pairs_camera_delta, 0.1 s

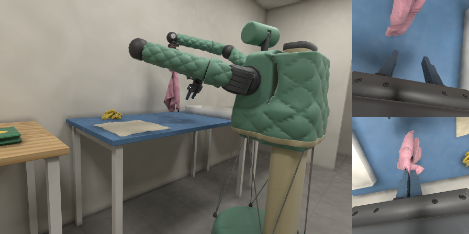R -27 -430 1603, 2 100 8, -72 7 -69, 3. L 109 -149 1525, -34 71 61, 75 -19 64, 52. Base. Camera 1040, 4 -99 -14

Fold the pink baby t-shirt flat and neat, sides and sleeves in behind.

R: position x=-9 y=+27 z=+9 rotation rx=+0.0 ry=+0.0 rz=+0.1 grip=-3 | L: position x=-12 y=+17 z=+7 rotation rx=-2.4 ry=-0.5 rz=-0.6 | base forward=+0 left=+0 turn_left=+0.0
